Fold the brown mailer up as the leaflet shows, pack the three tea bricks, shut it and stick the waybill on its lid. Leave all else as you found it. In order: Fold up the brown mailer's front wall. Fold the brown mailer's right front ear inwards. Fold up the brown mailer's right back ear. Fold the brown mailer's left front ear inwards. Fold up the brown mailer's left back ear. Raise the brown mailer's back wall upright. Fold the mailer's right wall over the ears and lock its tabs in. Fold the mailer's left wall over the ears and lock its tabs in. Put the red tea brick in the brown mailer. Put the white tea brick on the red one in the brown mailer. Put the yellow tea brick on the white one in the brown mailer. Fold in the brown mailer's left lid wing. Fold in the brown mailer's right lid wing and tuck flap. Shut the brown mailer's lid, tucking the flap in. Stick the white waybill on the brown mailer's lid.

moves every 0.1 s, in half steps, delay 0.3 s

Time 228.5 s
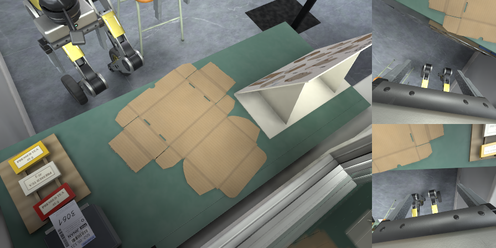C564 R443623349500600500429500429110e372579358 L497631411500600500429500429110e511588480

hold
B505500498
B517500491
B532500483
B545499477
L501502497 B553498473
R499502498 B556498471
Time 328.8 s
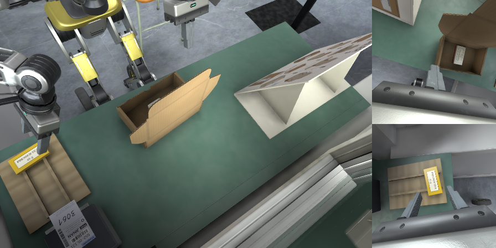C564 R414651300465587467431500573063e363594330 L510627371515594469424491435000e540584449

R497508497
hold
R501498502500500500472
R500500500
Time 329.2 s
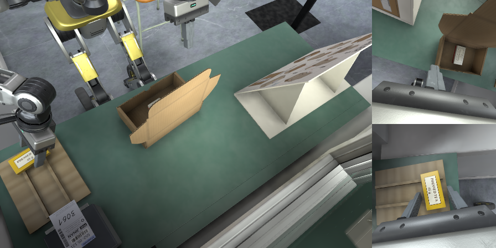C564 R409662296465587467431500572063e359599330 L510627371516594469424491435000e540584449

R500500500
hold
hold
hold
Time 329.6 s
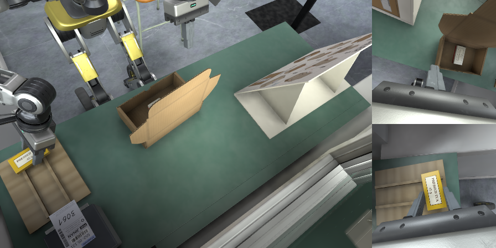C564 R409662296465587467431500572045e359599330 L510627371515594469425491435000e540584449

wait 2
R512458510
R525418523500498500500
R542412534500488500500
R555432540500478500500
R561454539500470500500e535464502
R563474539500464500500
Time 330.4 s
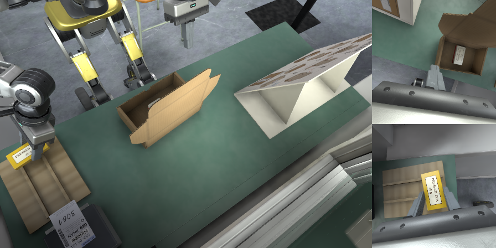C564 R412653298465588466430500572045e360596331 L510627371515594469424491435000e540584449

R562486537500462500500
R562490535502462499500
R562490535502464499500
R560490536500464500500
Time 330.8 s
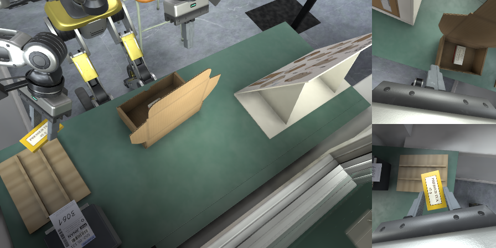C564 R425642307473587459416500555045e367589331 L510628371516594469425491435000e540584449

R560492536500462500500
R562490535500462500500
R562490537500462500500e536484504
R561490538500464500500e536484506
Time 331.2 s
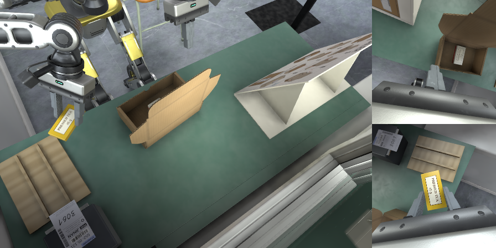C564 R438640315485588454404500530045e375586331 L510627371516594469425491435000e540584448

R561490538499464498500e534488505
R562490537501462497500e533492503
R561490538502462499500e534494505
R561490538500462500500e534494505
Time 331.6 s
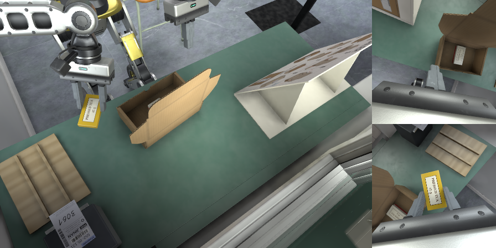C564 R451638323499587451400499501045e383583331 L510628371516594469425491435000e540584449

R561490538500462500500
R561490539499464498500
R561494539499464498500
R562496537500462500500
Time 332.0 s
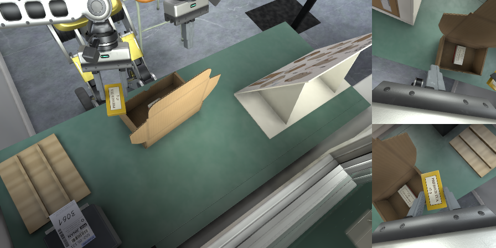C564 R465636331513588454404499473045e390582332 L510628371516594469425491435000e540584449

R564512530500464500500
R565534521502468499500
R554564497502480499500
R537582480499492498500e526538490
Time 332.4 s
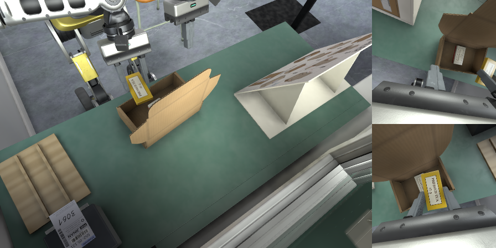C564 R478634340525588459415499447045e398582333 L510627371516594469425491435000e540584449

R518574480
R507554491
R502542495500500500500
R501536496
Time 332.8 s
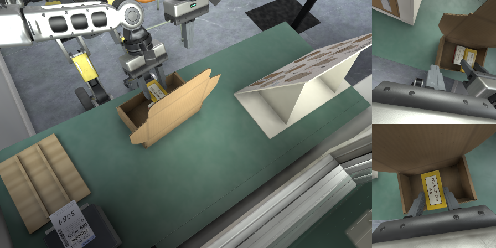C564 R490646341531588464425500434045e407589332 L510628371516594469425491435000e540584449

R501528497
R501520497
R499510498
R500502500500500500515
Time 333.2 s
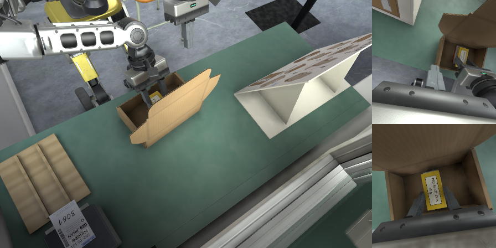C564 R491657339532588464425500434045e409594331 L510627371516594469424491435000e540584449

hold
R500500500
hold
hold
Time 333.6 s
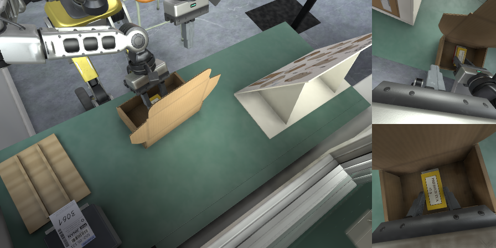C564 R491659339532588464425500434058e409595331 L510627371516594469424491435000e540584449

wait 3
R503454497 L507494491499500504500
R506408493 L515490484497500510500
R499390503 L517488481494500513500
R488396515500500500503 L516488479494500513500
R479402523504504499500 L516488479496502512500
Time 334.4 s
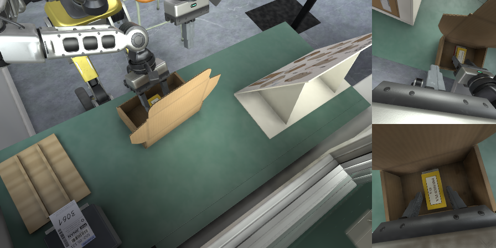C564 R492656338532588464425500434060e409593331 L510627370514594469425490435000e540585448

R476412522508510499500e481456518 L518488479496502512500
R484434510516520498500 L518490479494502513500
R494458496523526498500 L516490479494500513500
R501476485525528497500 L516488479496500512500
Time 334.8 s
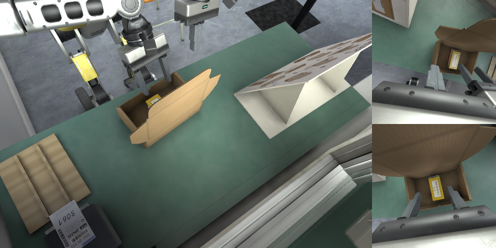C564 R489633341532588464424501435063e405584334 L514624366505594465426481436000e541587449

R506482481523530498496 L516488479496502512500e501504497
R506484481523530498500 L516488479494502513500e501504497
R506486481525528497500 L518488480494500513500e501504496
R506486481525530497500 L518488480496500512500
